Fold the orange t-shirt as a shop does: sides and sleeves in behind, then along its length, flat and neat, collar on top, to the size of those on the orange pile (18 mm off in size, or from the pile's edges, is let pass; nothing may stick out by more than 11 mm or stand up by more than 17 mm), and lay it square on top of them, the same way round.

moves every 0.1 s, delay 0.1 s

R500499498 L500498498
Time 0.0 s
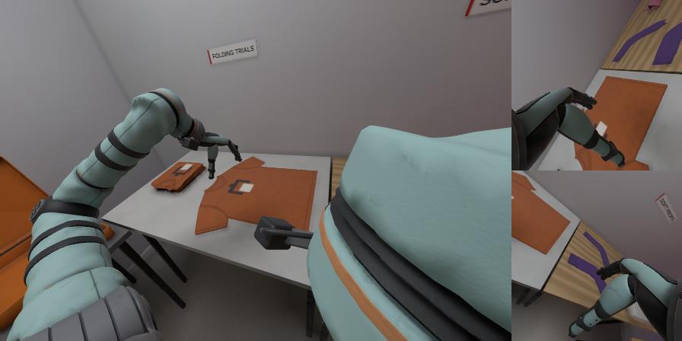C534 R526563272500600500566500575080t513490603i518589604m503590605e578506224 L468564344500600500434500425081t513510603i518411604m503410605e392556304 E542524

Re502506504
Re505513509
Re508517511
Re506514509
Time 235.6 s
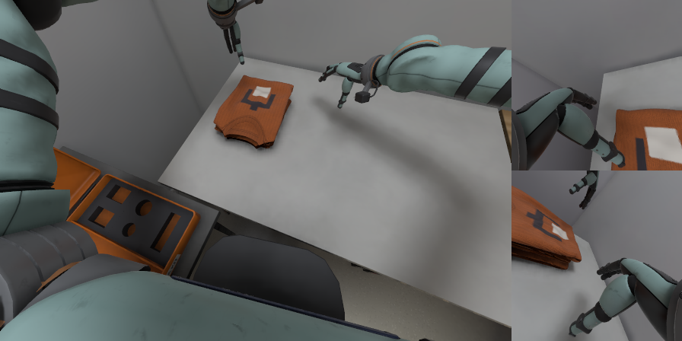C565 R553594349487597521455475586080t512490603i518590604m503590606e610537264 L482578376516598487534483408081t513511603i518411604m504410605e433515304 E512552

R507505495501498499500 L496498497
R501501497 L498498498500499500500
R499499498500500500500
hold
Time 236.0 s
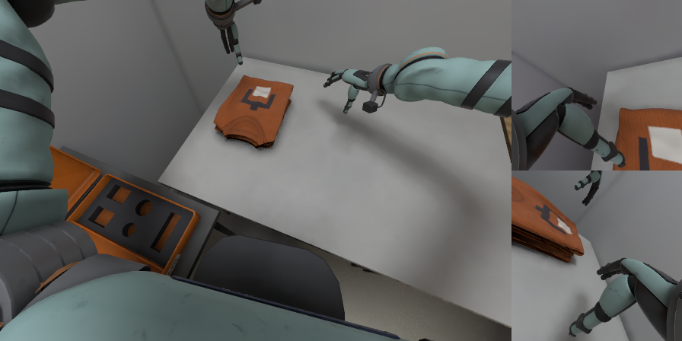C565 R556596348487597522452474584080t512490603i518590604m503590606e613538261 L481578375516598488537483409081t513511603i518411604m504410605e433514304 E512552

hold
hold
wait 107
R498497496 L499499498500498500500
R497495493499501500500 L498499497499496499500
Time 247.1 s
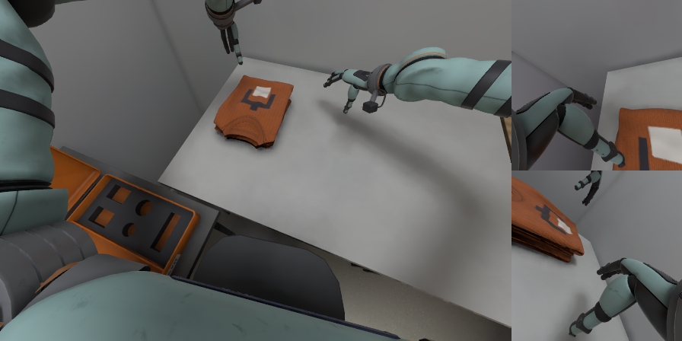C565 R556596348487597522452474584080t512490603i518590604m503590606e613538261 L481578375516598488537483409081t513511603i518411604m504410605e433514304 E512552

R496493490499502499500 L498499495497494499500
R495491487498503499500 L497499493496492499500
R495491484497503499500 L496499491496490498500
R494491484497503499500 L495500489496488498500
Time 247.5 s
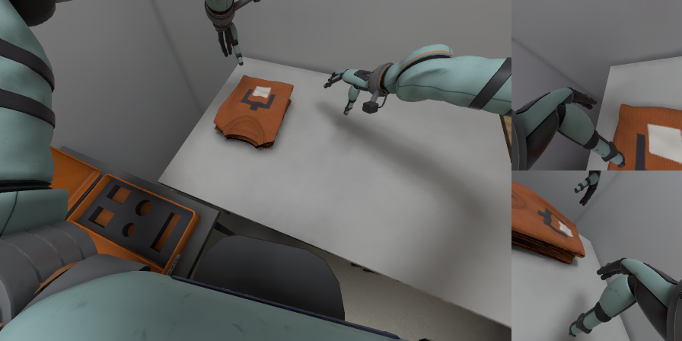C565 R554593343489597520455477586080t512490603i518590604m503590606e615537259 L480578373519597486546478414081t513511603i518411604m504410605e433514304 E512552

R494490484498503499500e500490498 L494502488496488498500e502497499
R494490484498503499500e500491498 L494503487496489498500
R494490484497503498500 L494503486495489498500
R495490484497503498500 L493504485495489499500
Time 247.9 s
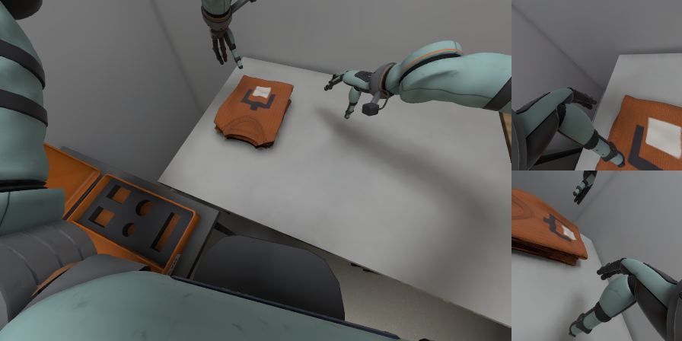C565 R552590337491598517459481589080t512490603i518590604m503590606e616533257 L478580368525596484560472425081t513511603i518411604m504410605e432512303 E512552

R495490484497503499500 L493504484495489499500
R494490484497503499500 L493505483495488498500
R494490484497504499500 L492505483496488498500
R495491484497504499500 L492506483495489498500
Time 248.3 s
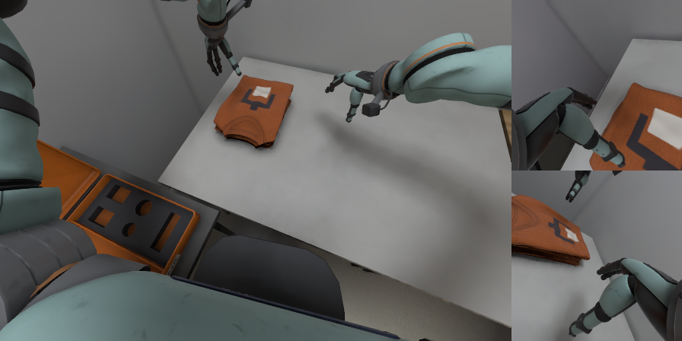C565 R550586330494599514463485592080t512490603i518590604m503590606e616529255 L475582361530594482571465439081t513511603i518411604m504410605e429511302 E512552

R495490485497503499500 L492507482495489498500
R494491485497503499500 L492508481495489498500
R495492487498502499500 L492509480496491499500
R496493489498502499500 L492512478497493499500
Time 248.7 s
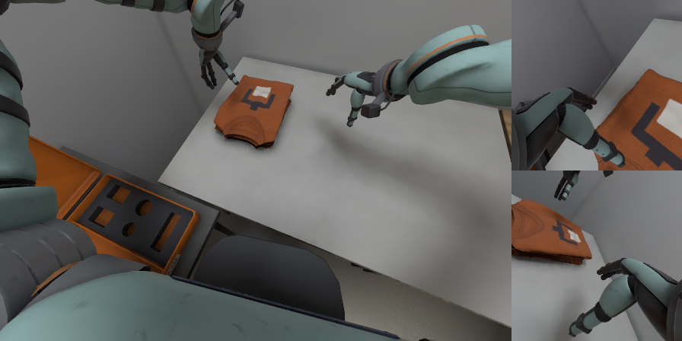C565 R548582324496599510468489594080t512490603i518590604m503590606e616526254 L472586354536591481579459455081t513511603i518411604m504410605e425511301 E512552

R497494491 L494518476
R498495494499501499500 L496523476499499500500
L500523484
L503519493
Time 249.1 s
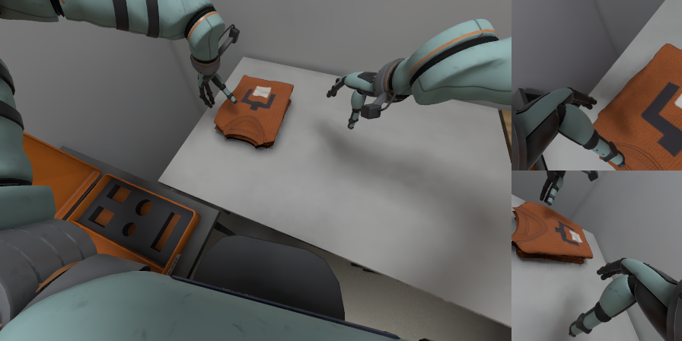C565 R547580321498600508470491595080t512490603i518590604m503590606e616524253 L470595344538591481581458459081t513511603i518411604m504410605e420513300 E512552

R500499499 L506511496500500500500
L507504496
L507499496
L506498496
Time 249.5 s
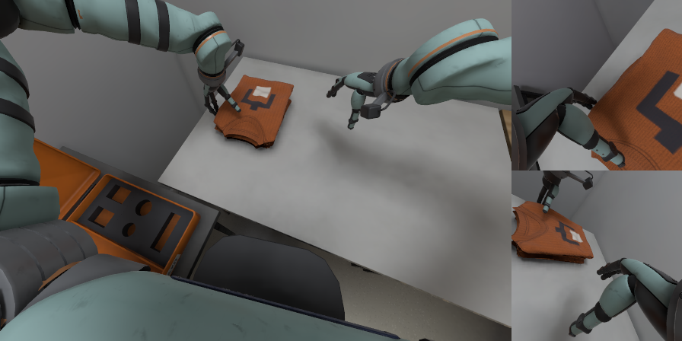C565 R547581321498600508470492595080t512490603i518590604m503590606e616523253 L472600343538591481581458459081t513511603i518411604m504410605e421515302 E512552

L505498496
L505499497
L505499498
L504498497
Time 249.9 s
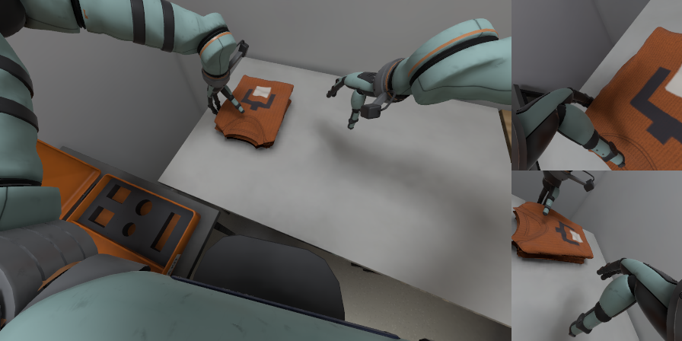C565 R547581321498600508470492595080t512490603i518590604m503590606e616523253 L475600342538591481581458459081t513511603i518411604m504410605e423515302 E512552

L503498497
L503498498
hold
hold
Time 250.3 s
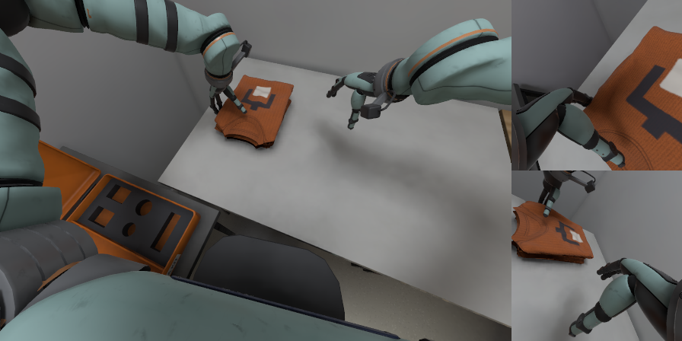C565 R547581321498600508470492595080t512490603i518590604m503590606e616523253 L477600341538591481581458460081t513511603i518411604m504410605e424515303 E512552

L497499500
L495499501
L492499502
L490498502
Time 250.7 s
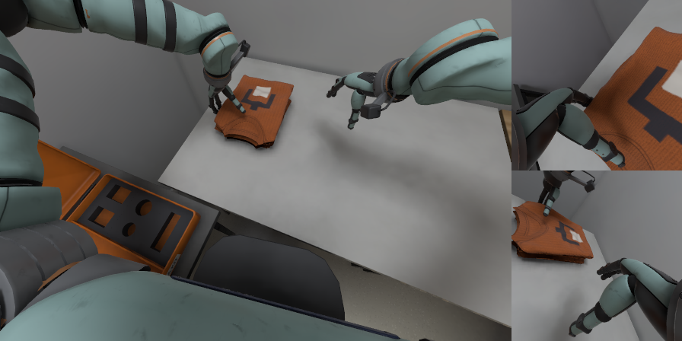C565 R547581321498600508470492595080t512490603i518590604m503590606e616523253 L475600342538591481581458459081t513511603i518411604m504410605e423515302 E512552

L489496503
L488493503
L489489503
L492487502
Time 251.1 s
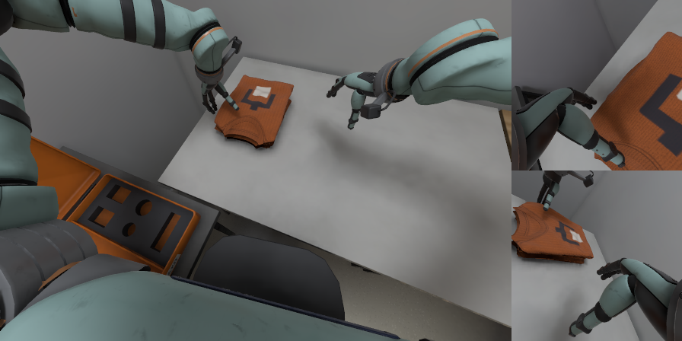C565 R547581321498600508470492595080t512490603i518590604m503590606e616523253 L470598343538591481581458460081t513511603i518411604m504410605e420515301 E512552

L495491501
hold
hold
hold
L500498499
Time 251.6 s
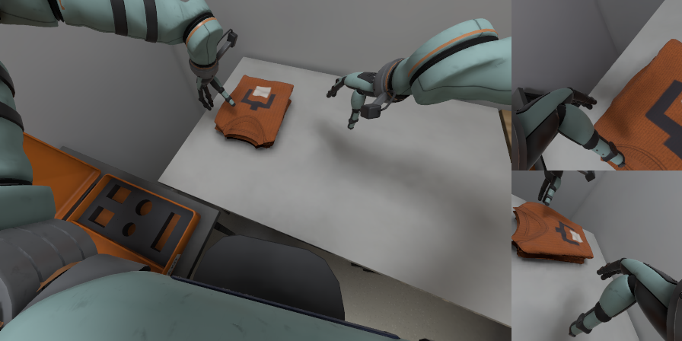C565 R547581321498600508470492595080t512490603i518590604m503590606e616523253 L469596344538591481581458459081t513511603i518411604m504410605e418514300 E512552

hold
R499498499
R499498500 L500498500
hold
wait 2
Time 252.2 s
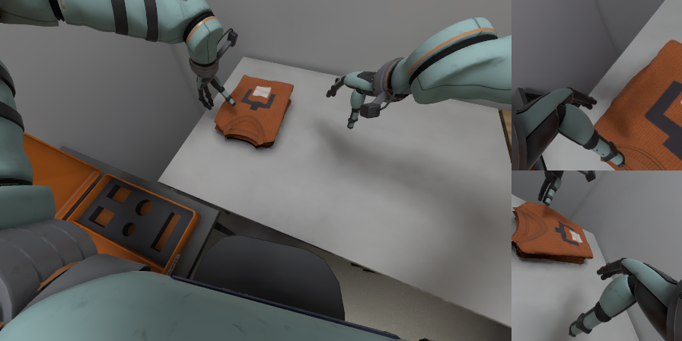C565 R547580321498600508470492595080t512490603i518590604m503590606e616523254 L469595345538591481581458459081t513511603i518411604m504410605e418513300 E512552

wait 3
L495492500501502501500
L490485501502504503500
L487480501502505504500
L487477501502506505500
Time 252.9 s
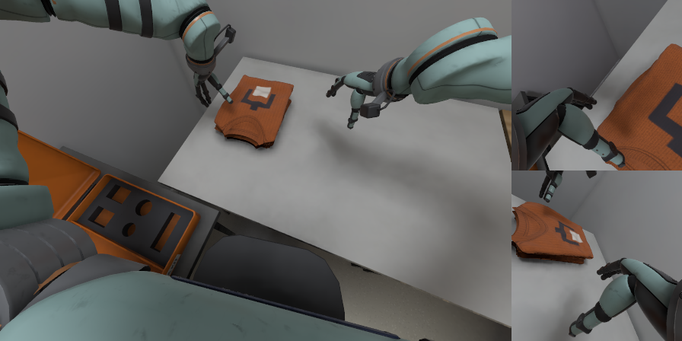C565 R547580321498600508470492595080t512490603i518590604m503590606e616523254 L466592345535592482581460456081t513511603i518411604m504410605e417512299 E512552

L490476500503507505500
L492476499504507505500
L494477499504507505500
L495477499503508505500
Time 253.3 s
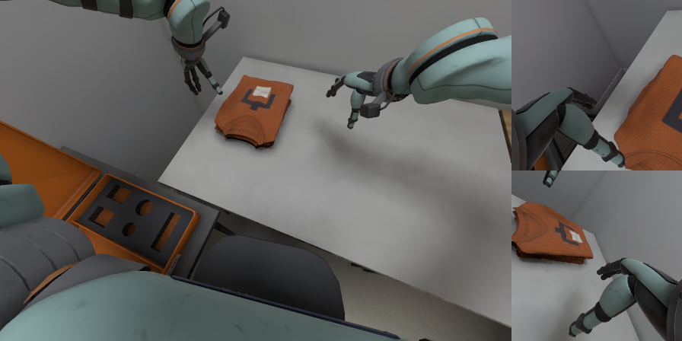C565 R547580321498600508470492595080t512490603i518590604m503590606e616523254 L462583346527595483578468447081t513511603i518411604m504410605e415506295 E512552

L495477499503508505500
L496477498504507505500
L498480498504506505500
L499484498503505504500
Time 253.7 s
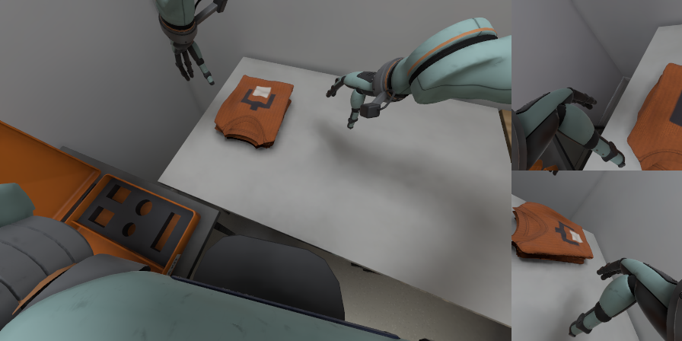C565 R547580321498600508470492595080t512490603i518590604m503590606e616523254 L459573346518597486574477436081t513511603i518411604m504410605e414501291 E512552

L499488498502504503500
L499491498501503502500
hold
L500497499
